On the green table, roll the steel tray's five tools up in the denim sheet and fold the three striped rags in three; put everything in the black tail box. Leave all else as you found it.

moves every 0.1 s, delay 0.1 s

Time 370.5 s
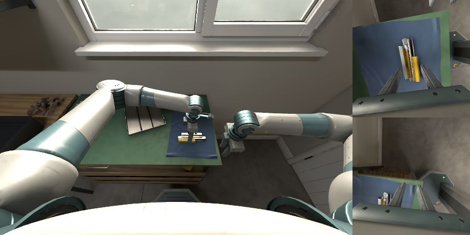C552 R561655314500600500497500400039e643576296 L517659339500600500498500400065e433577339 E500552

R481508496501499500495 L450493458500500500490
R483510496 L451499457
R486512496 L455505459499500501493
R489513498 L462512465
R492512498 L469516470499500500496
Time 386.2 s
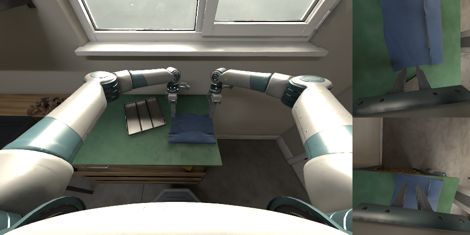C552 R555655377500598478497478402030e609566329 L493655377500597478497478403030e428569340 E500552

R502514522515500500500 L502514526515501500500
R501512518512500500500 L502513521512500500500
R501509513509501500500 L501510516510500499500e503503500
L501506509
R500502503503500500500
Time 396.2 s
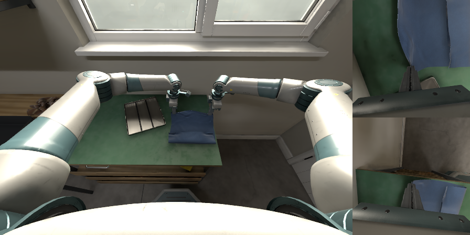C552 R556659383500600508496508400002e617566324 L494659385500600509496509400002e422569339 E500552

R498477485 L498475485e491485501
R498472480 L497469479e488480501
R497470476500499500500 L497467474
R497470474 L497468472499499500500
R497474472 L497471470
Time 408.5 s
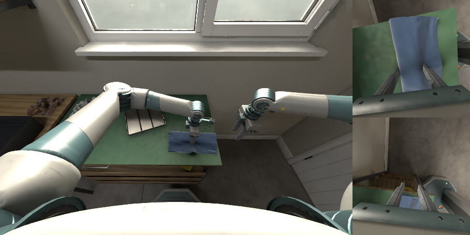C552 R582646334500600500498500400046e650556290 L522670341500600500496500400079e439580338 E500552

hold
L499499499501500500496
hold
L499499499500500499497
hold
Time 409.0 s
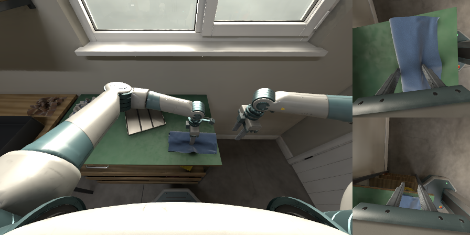C552 R582646334500600500498500400046e650556290 L522670341500600500496500400073e440580338 E500552

L499499499500500500496
hold
L499500499500500500496
hold
L499500499500500500496
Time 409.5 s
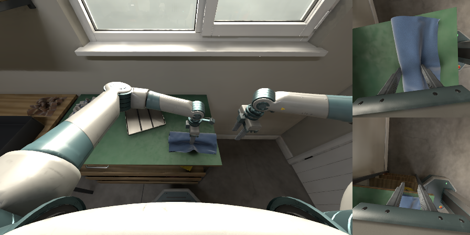C552 R582646334500600500498500400046e650556290 L522669341500600500496500400067e439580338 E500552

hold
L499500499500500500496
hold
L498501499500500500496
hold
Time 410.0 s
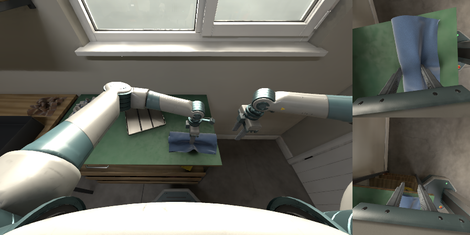C552 R582646334500600500498500400046e650556290 L522669341500600500496500400065e439579339 E500552

hold
hold
L499501499499500500505
hold
hold
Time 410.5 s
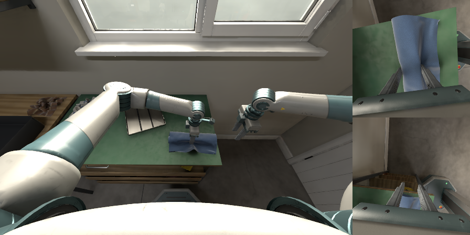C552 R582646334500600500498500400046e650556290 L522669341500600500496500400064e439579339 E500552

hold
hold
L498496500
L498491500
L498484502e499488503
L498480504500500500505
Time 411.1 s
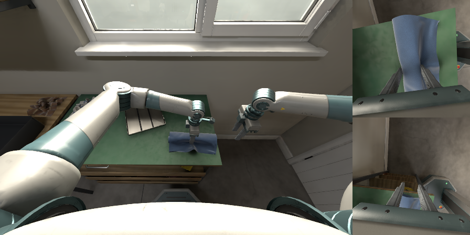C552 R582646334500600500498500400046e650556290 L522668341500600500496500400061e439579339 E500552

L498476506500500500505
L498476507500500500505
L498476510500500500505
L498479512500500500505
L499485510500500500505
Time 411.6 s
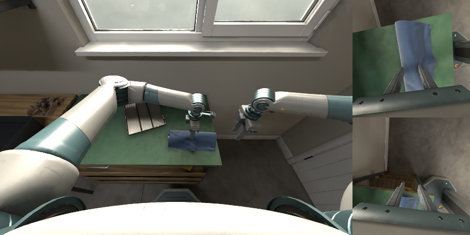C552 R582646334500600500498500400046e650556290 L521659344500600500496500400046e438572340 E500552

L499491505500500500505
L499496501500500500505
L499499499501500500505
L499499499501500500505
L499500499500500500505
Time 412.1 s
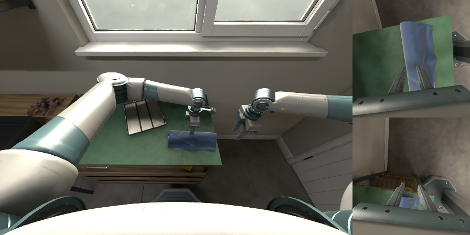C552 R582646334500600500498500400046e650556290 L521656346500600500496500400036e438571341 E500552

L499499499500500500505
L499499499500500500505
L499499499500500500505
L499499499500500500505
L499499499500500500505
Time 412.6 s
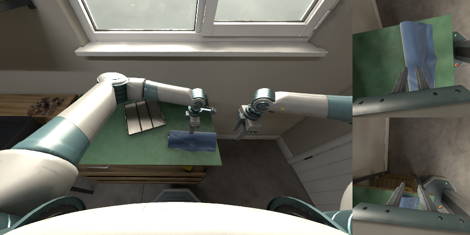C552 R582646334500600500498500400046e650556290 L521656346500600500496500400021e438571341 E500552

L499499499500500500505
L499499499501500500505
L499499499501500500505
L499499499500500500505
L499499499500500500505
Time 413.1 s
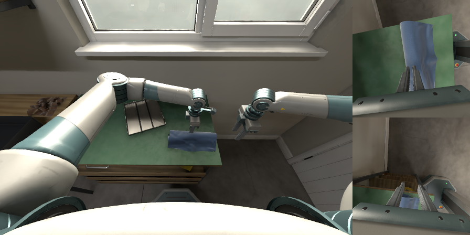C552 R582646334500600500498500400046e650556290 L521656346500600500496500400011e438571341 E500552

L499499499500500499505
R499499499500500500504 L499499499500500499530
R499500500500500504500 L498497498
R499501501500500508508 L496494498500500500522
R499503502500500514500 L492491498
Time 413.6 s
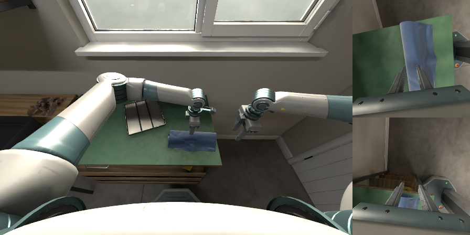C552 R582646334499600500498500400050e651556289 L521656346500600500496500400036e437571340 E500552

R498504503501499519507 L489489497500500500509
R497506503501499523500 L486488497
R496506504501499524508 L485488496500500500509
R496507504501499524500 L483490496
R495507505501500524507 L482492496500500500509
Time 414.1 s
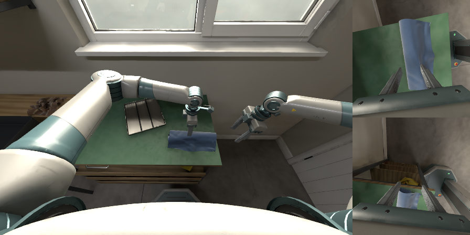C552 R581649336471596499500499400073e657558277 L516652345500600500496500400062e432568341 E500552

R495508506501500524500 L481494496
R495509505501500525505 L480495496500500500508
R494510505501500525500 L478497496
R493510505501500524505 L477498495500500500508
R492511505501501524500 L474499495
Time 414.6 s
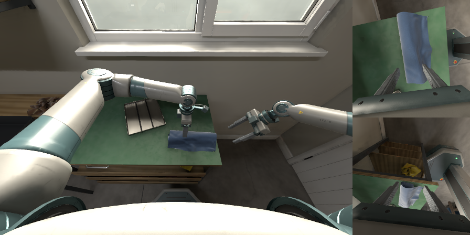C552 R579653338440580499501499400090e658564272 L508650344500600500496500400088e423567340 E500552

R490512505501501524505 L473500495500500500509
R489513505501501524500 L470501495
R488513505501500524503e489532511 L469501495499500501506e474497495
R488512504502501523500e487533512 L470501495e475495496
R489511504502501520500 L473501495
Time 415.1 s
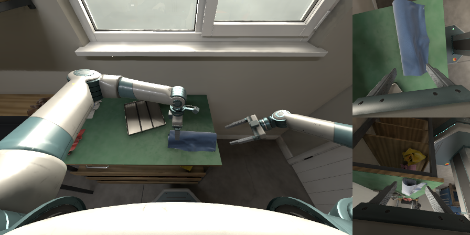C552 R575659340417555499501499400098e655575274 L497650342500600500496500400102e413566338 E500552

R490509503501501516500 L477502496
R492507502501500512500 L483501496
L488501498
R497502500500500504503 L494500498500500500503
R498500499
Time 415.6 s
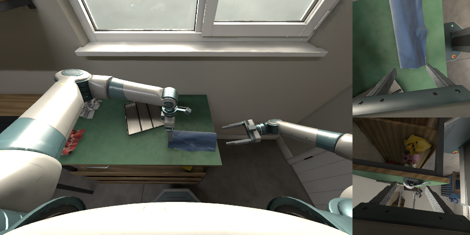C552 R572662341408539500500500400098e652583276 L490651341500600500496500400102e407565337 E500552

hold
hold
hold
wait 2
R499495499500500496497
R499491499500500491496 L500499500500500499497
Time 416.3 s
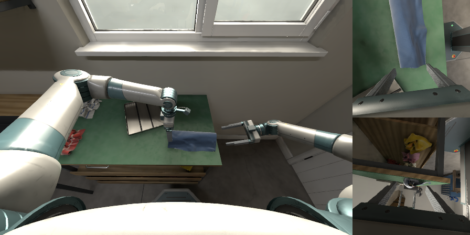C552 R572663341407537500500500400101e651584277 L490651341500600500496500400105e407565337 E500552

R498485499500500485500 L501499501
R497482498499501481500 L501500501
R495481499499501478500 L501500501
R495482499499501477497 L501501501
R494484500500500477500 L502501502501501500500
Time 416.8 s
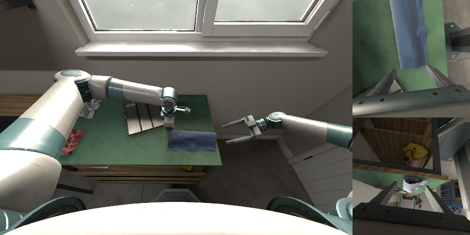C552 R571657341418558500499499400094e655574275 L490651342500600500496500400102e407566337 E500552

R493486500500500477500 L501502502501501500497
R492489500500500477500e497475517 L501502501
R491492500500501477496e494476522
R489495499500501476500e490480528 L501501500
R487498499499501476500e486485533 L501502500
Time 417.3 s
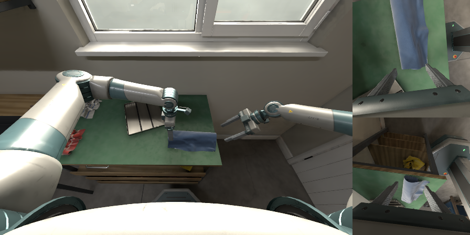C552 R568653341444583500499499400090e655561281 L491652343500600500495500400099e408566337 E500552

R485500500499501476500e481486540 L501502500
R483500500499502477500 L501502499
R481501500500502477500 L500503499
R480501499500502476497 L500504499
R481502500500501476500 L500505499
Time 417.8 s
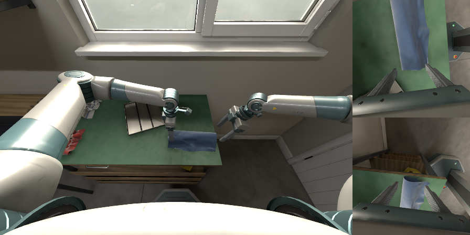C552 R561653341473596500496499400089e645556298 L492654343500600500495500400099e409567337 E500552

R484504499500501477500 L500506499
R489507500500501480500 L500509499
R493512499500501485500 L500513499
R496521499500501490500 L500521499
R498529499 L499526499
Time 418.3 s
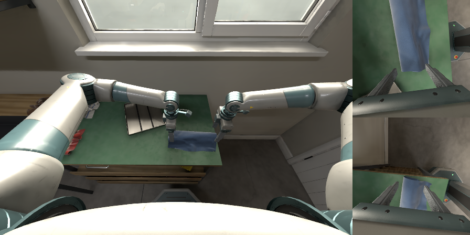C552 R557656341498600500495500400087e633555313 L492657343500600500495500400099e410569337 E500552

R499530499e488516509 L499527499
R499525499 L499522499
R499516499 L499514499
hold
hold
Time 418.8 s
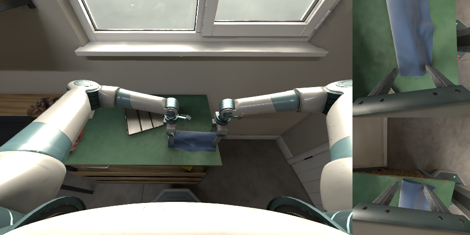C552 R557667341501600500494500400087e628561316 L492667343500600500495500400099e411576335 E500552

hold
hold
R499498499500500500486 L500499499500500500485
R499497499500500500473 L500498499500500500470
R499496500
R499496500500500500490 L500497499500500500490
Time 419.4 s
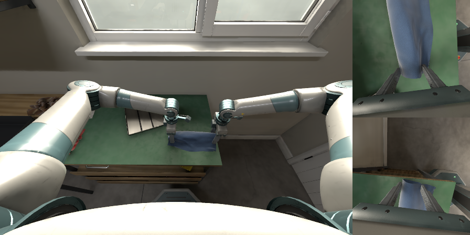C552 R557667341500600500494500400060e628561316 L492667343500600500495500400069e411576336 E500552

R499496500500500500490 L500497499500500500490
R499497499500500500490 L500497499500500500490
R499497499 L500497499500500500490
R498497499500500500490 L500497499500500500490
R498496499500500500494 L500497498
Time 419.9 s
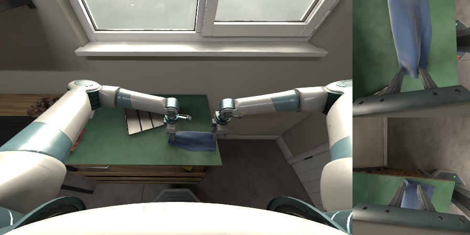C552 R556666341500600500494500400040e628561316 L492666343500600500495500400049e411575336 E500552

R498496499500500500490 L500497498500500500493
L500497498
R499497500500500500496 L500496499500500500494
R499497500
R499496500500500500494 L500496499500500500493
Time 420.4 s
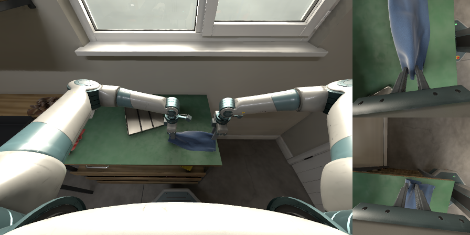C552 R556665341500600500494500400024e628560316 L493665343500600500495500400026e411575336 E500552

hold
R499496499501500500495 L500497499500500500494
L499497499
R499497499 L499496499
R499497499
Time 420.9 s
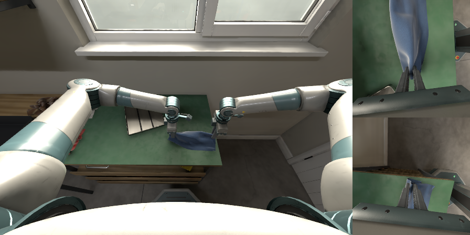C552 R556664341500600500494500400013e628560316 L493664342500600500495500400013e411574336 E500552

L500498499
hold
hold
hold
R499499499500500499493 L499499499500500499493
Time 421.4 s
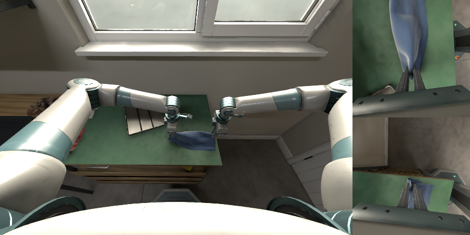C552 R556663341500600500494500400013e629560316 L493664342500600500495500400013e411574336 E500552

R499499499500500499493 L499499499500500499493
L499499499500500500494
R499499499500500500500
hold
hold
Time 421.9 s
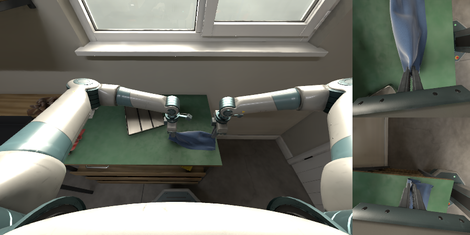C552 R556663341501600500494500400008e628560317 L493664342500600500495500400007e411574336 E500552

hold
hold
R501499499500500500540 L497501499501500500540
R502498499500500500540 L496502499501500500540
R503493499500500500540 L496497499500500500540
R504488499500500500532 L497491499500500499540
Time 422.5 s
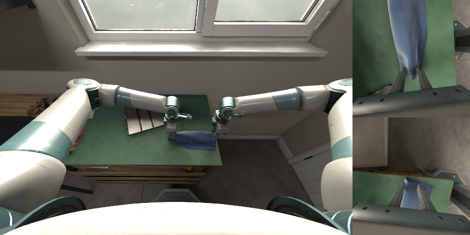C552 R556663341500600500494500400051e629559316 L493664342500600500495500400058e411574336 E500552

R505483499 L499484499500500499539
R506481499 L501481499500500500512
R506480499 L502478499
R506481499 L503478498e503485504
R507482499 L503479498e504484504
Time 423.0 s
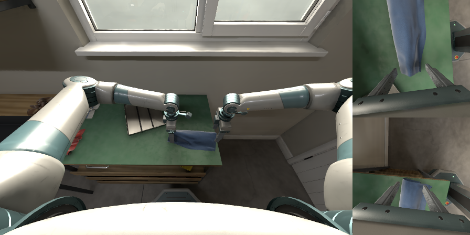C552 R558658341500600500494500400081e631556314 L493659342500600500495500400099e410571336 E500552

R508484498 L504482498e503488503
R508487498 L504485498
R509489498500500500496 L505489498
R510492499 L505493498
R511494498500500500496 L506495498500500500503
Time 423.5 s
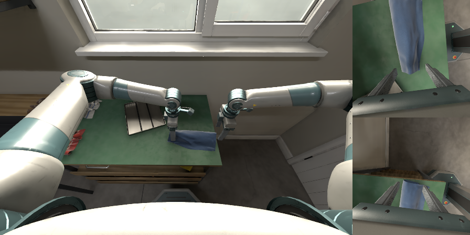C552 R562652341500600500494500400077e636552310 L495652342500600500495500400099e412566338 E500552

R512495498 L507496498
R513495497500500499497 L508497498
R514495497 L509497498
R514496497500500500497e508495491 L510498498
R516496497500500500500 L511498498
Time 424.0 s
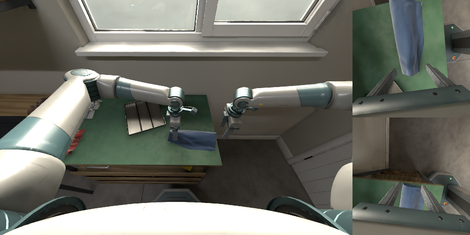C552 R567650341500600500495500400070e638552307 L498651342500600500495500400102e414566339 E500552

R517497497500500500497 L512498498
R518497496 L513498498
R519497496500500500497 L514498498500500499503
R520498496 L515499497
R519498497 L515499498
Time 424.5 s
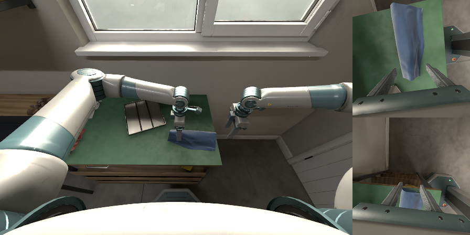C552 R574649340500600500495500400061e643550301 L503650341500600500495500400105e419566340 E500552

R514499497 L510499498
hold
R502499499
hold
hold
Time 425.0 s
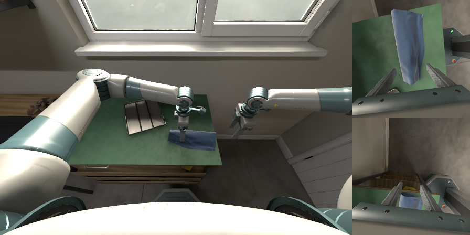C552 R580649339500600500495500400061e646550297 L507650341501600500495500400105e423567340 E500552

hold
L500499499
hold
hold
hold
L508500499
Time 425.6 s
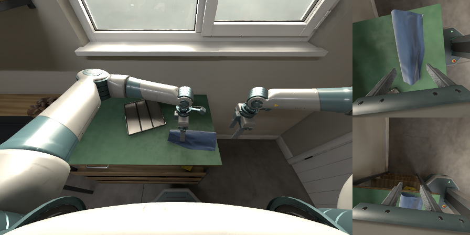C552 R580649339500600500495500400061e646550297 L507650341501600500495500400105e423567340 E500552

L516501498
L524502497501500501500
L526503497501501501503e530501502
L527503497
L525502498
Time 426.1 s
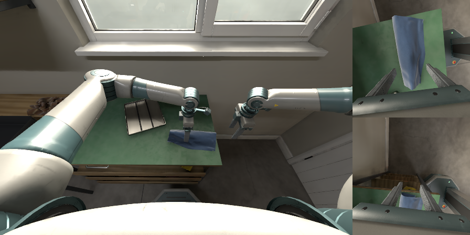C552 R580649339500600500495500400061e646550297 L515651341500600500495500400108e432568341 E500552

L518501498
hold
hold
hold
hold
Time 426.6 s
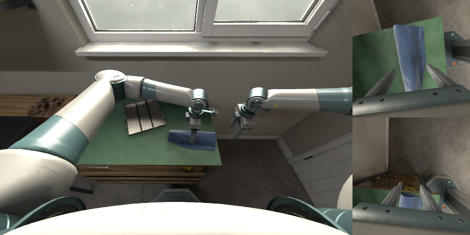C552 R580649339500600500495500400061e646550297 L520652340500600500494500400108e437569341 E500552

hold
hold
L501500490500500500483
L504501480500500500460
L507503469500501500469
L509506465500501500469
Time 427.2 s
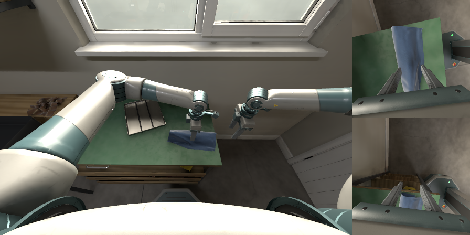C552 R580649339500600500495500400061e646550297 L522652336500600500494500400060e439569341 E500552

L509511468
L508516476500501500491
L506525485
L505532491
L503534495e507522494
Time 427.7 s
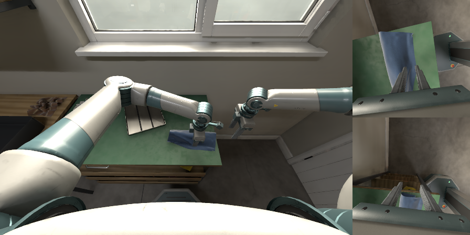C552 R580649339500600500495500400061e646550297 L525660327499600500493500400028e443576339 E500552

L501531497e504518495
L500524498e502514496
L499518499e501511497
L499510499e500507498
L499505499e500504499
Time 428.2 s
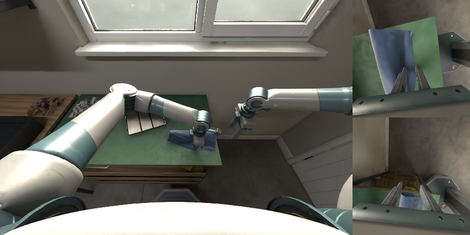C552 R580649339500600500495500400061e646550297 L526670326500600500493500400028e444581338 E500552

Le501502499
hold
hold
hold
hold
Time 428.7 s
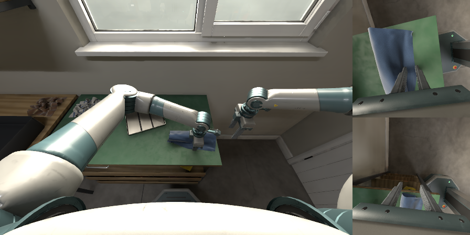C552 R580649339500600500495500400061e646550297 L526671326500600500493500400028e445582337 E500552

hold
L499500499
L499501499
L499503499
L499503499500500500495
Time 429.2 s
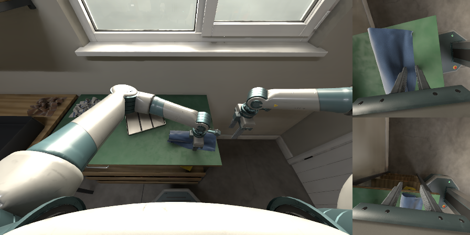C552 R580649339500600500495500400061e646550297 L526671326500600500493500400028e445582337 E500552

hold
hold
L499502499
L499502499500500500495
L499502498
